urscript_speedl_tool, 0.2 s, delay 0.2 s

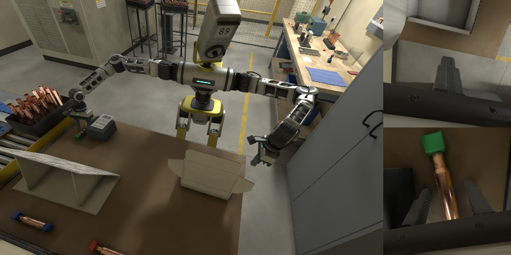R -583 794 752, -3 97 -26, -99 -1 12, 55. L 308 620 434, -19 98 5, 29 0 96, 0. Base. Camera 1630, 5 70 71, 100 -7 0

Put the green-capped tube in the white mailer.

speedl(in_tool([0.000, 0.000, 0.000, 0.01, 0.00, -0.02]), a=5) # right
rq_move(207) # right
speedl(in_tool([0.000, 0.000, 0.000, 0.00, 0.00, 0.00]), a=5) # left
rq_move(254) # left
set_base([0.000, 0.000, 0.00])
